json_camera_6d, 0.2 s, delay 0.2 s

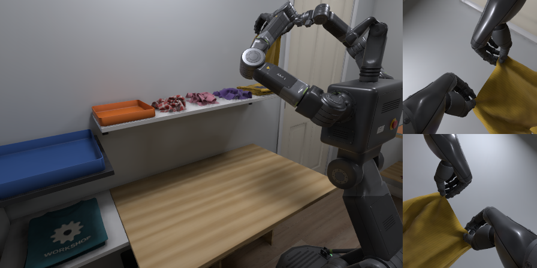R 429 -563 1251, -36 42 84, -76 -65 0, 0, tips 18 39 124, 22 54 126, 4 52 127, -13 47 122, -28 48 109. L 316 -534 1189, -36 42 83, 0 89 -45, 0, tips 15 -40 123, 22 -53 126, 4 -50 125, -13 -47 122, -27 -49 109. Base. Camera 1493, -5 -94 -35
{"right": {"position": [0.429, -0.563, 1.251], "rotation": [-0.546, 0.632, -0.550, -0.757, -0.653, 0.001], "gripper": 0.000, "thumb": [0.018, 0.039, 0.124], "index": [0.022, 0.054, 0.126], "middle": [0.004, 0.052, 0.127], "ring": [-0.013, 0.047, 0.122], "little": [-0.028, 0.048, 0.109]}, "left": {"position": [0.316, -0.534, 1.189], "rotation": [0.933, 0.161, 0.322, 0.000, 0.895, -0.447], "gripper": 0.000, "thumb": [0.015, -0.040, 0.123], "index": [0.022, -0.053, 0.126], "middle": [0.004, -0.050, 0.125], "ring": [-0.013, -0.047, 0.122], "little": [-0.027, -0.049, 0.109]}, "base": [0.000, 0.000, 0.000]}

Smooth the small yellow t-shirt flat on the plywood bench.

{"right": {"position": [0.428, -0.563, 1.249], "rotation": [-0.547, 0.633, -0.548, -0.757, -0.653, 0.002], "gripper": 0.000, "thumb": [0.017, 0.057, 0.117], "index": [0.020, 0.042, 0.122], "middle": [0.005, 0.045, 0.123], "ring": [-0.013, 0.048, 0.122], "little": [-0.028, 0.048, 0.109]}, "left": {"position": [0.315, -0.534, 1.188], "rotation": [0.933, 0.161, 0.321, -0.001, 0.895, -0.446], "gripper": 0.000, "thumb": [0.017, -0.054, 0.118], "index": [0.020, -0.042, 0.121], "middle": [0.004, -0.045, 0.123], "ring": [-0.013, -0.047, 0.122], "little": [-0.027, -0.048, 0.109]}, "base": [-0.085, 0.068, 0.005]}
